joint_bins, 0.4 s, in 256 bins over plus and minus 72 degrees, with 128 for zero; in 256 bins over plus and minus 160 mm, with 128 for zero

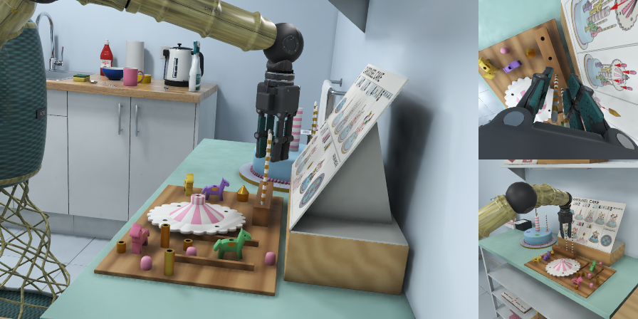R joints 127 35 40 75 -53 -76 -28, 884 -352 995, 0 0 -100, 77 -64 0, 30. Torso joints 533. Base. Camera 852 -1409 1244, -4 97 -25, 100 6 8

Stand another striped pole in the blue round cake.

128 128 128 128 128 128 128 0 128 128 128 128
